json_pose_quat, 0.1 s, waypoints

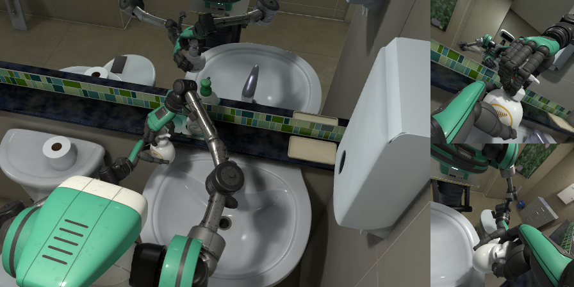R 500 -3 1145, 0 0 -100, -63 78 0, 41, tips 15 17 125, 21 74 126, 4 74 126, -12 69 122, -28 72 109. L 503 -6 1080, 37 -88 -29, -93 -32 -20, 73, tips 15 0 126, 20 -90 126, 3 -86 126, -13 -85 121, -27 -87 110. Base. Camera -324 -346 2310, 58 11 -80, 20 -98 1
{"right": {"position": [0.500, -0.003, 1.145], "rotation": [0.002, 0.333, -0.943, -0.002], "gripper": 0.041, "thumb": [0.015, 0.017, 0.125], "index": [0.021, 0.074, 0.126], "middle": [0.004, 0.074, 0.126], "ring": [-0.012, 0.069, 0.122], "little": [-0.028, 0.072, 0.109]}, "left": {"position": [0.503, -0.006, 1.080], "rotation": [0.276, 0.619, -0.514, 0.526], "gripper": 0.073, "thumb": [0.015, 0.000, 0.126], "index": [0.020, -0.090, 0.126], "middle": [0.003, -0.086, 0.126], "ring": [-0.013, -0.085, 0.121], "little": [-0.027, -0.087, 0.110]}, "base": [0.000, 0.000, 0.000]}

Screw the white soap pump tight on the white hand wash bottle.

{"right": {"position": [0.500, -0.004, 1.144], "rotation": [0.003, 0.330, -0.944, 0.000], "gripper": 0.025, "thumb": [0.018, 0.053, 0.114], "index": [0.020, 0.055, 0.121], "middle": [0.004, 0.064, 0.122], "ring": [-0.012, 0.071, 0.122]}, "left": {"position": [0.502, -0.005, 1.083], "rotation": [0.269, 0.618, -0.513, 0.531], "gripper": 0.058, "thumb": [0.017, -0.036, 0.124], "index": [0.020, -0.076, 0.127], "middle": [0.004, -0.074, 0.124], "ring": [-0.013, -0.081, 0.121], "little": [-0.028, -0.088, 0.109]}, "base": [0.000, -0.001, 0.000]}
